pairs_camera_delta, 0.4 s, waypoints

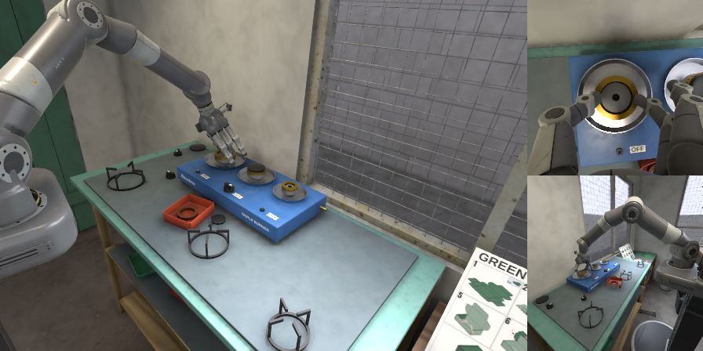R -160 -110 1246, 27 72 64, 63 37 -68, 56, tips 0 -35 176, 30 95 176, 0 44 178, -30 96 176. Base. Camera 1515, 5 -88 -48

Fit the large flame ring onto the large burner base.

position x=+0 y=-1 z=+0 grip=+23 thumb thumb_x=+0 thumb_y=-19 thumb_z=+0 index index_x=+0 index_y=+24 index_z=-15 middle middle_x=+0 middle_y=+9 middle_z=+0 ring ring_x=+0 ring_y=+25 ring_z=-17 | base forward=+1 left=+0 turn_left=+0.0
